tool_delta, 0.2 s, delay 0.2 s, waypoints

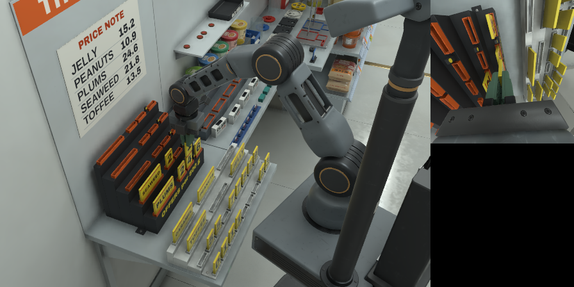R -89 899 1046, 0 100 0, 92 0 -40, 5. Base. Camera 1897, 0 66 75, 100 0 0

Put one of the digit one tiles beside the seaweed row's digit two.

R511451516501501499495 B500500500
